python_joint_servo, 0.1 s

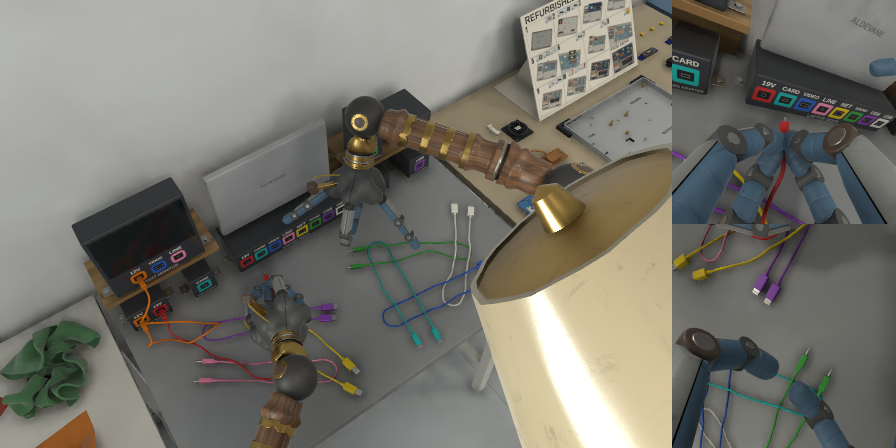R joints 39 67 -77 77 90 -96 84, 729 -178 134, -24 34 -91, 63 -66 -41, 21, tips 0 -20 163, 145 0 159, 0 20 163, -146 0 158. L joints 59 32 -104 112 -17 -49 -146, 748 22 83, 89 -26 -37, 24 -41 88, 1, tips 0 9 176, 10 0 177, 2 -12 178, -12 1 178. Torso joints 352. Base. Camera 86 223 1184, 52 -30 -80, -55 -83 -5
right.servo_j([0.680, 1.177, -1.349, 1.341, 1.564, -1.684, 1.461])
right.gripper.move(0.021)
right.move_thumb(0.000, -0.020, 0.163)
right.move_index(0.145, 0.000, 0.159)
right.move_middle(0.000, 0.020, 0.163)
right.move_ring(-0.146, 0.000, 0.158)
left.servo_j([1.032, 0.561, -1.815, 1.947, -0.297, -0.858, -2.554])
left.gripper.move(0.001)
left.move_thumb(0.000, 0.009, 0.176)
left.move_index(0.010, 0.000, 0.177)
left.move_middle(0.002, -0.012, 0.178)
left.move_ring(-0.012, 0.001, 0.178)
torso.move(0.352)
base.move(0.000, 0.000, 0.000)

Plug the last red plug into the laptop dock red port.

right.servo_j([0.667, 1.216, -1.402, 1.362, 1.467, -1.690, 1.342])
right.move_thumb(0.000, -0.021, 0.163)
right.move_index(0.147, 0.000, 0.157)
right.move_ring(-0.146, 0.000, 0.157)
left.servo_j([0.884, 0.561, -1.748, 1.883, -0.412, -1.012, -2.612])
left.gripper.move(0.000)
left.move_thumb(0.000, -0.004, 0.167)
left.move_index(-0.013, 0.000, 0.161)
left.move_middle(0.000, 0.013, 0.161)
left.move_ring(0.013, 0.000, 0.161)
